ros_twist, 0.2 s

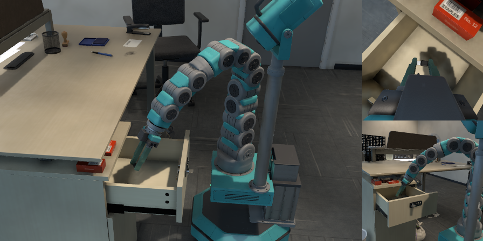R 431 324 608, 43 28 -86, 55 -84 0, 30. Camera 176 1465 1450, 7 -87 -49, -100 -9 2

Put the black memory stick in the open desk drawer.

twist: {linear: {x: 0.022, y: 0.001, z: -0.212}, angular: {x: 0.00, y: 0.00, z: 0.00}}
gripper: {position: 0.000}
